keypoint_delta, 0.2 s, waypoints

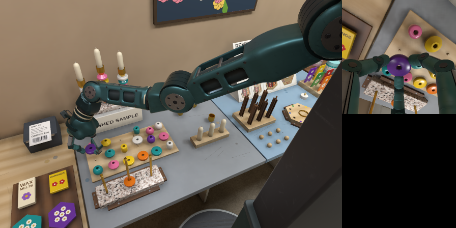R -274 641 501, 1 100 0, 89 -1 46, 38, tips 0 -27 152, 24 14 151, -24 14 151. Base. Camera 730, 2 68 73, 100 -3 0

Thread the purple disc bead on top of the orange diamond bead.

R500493500514500507487500493t500512495i486492494m514492494 B500500500
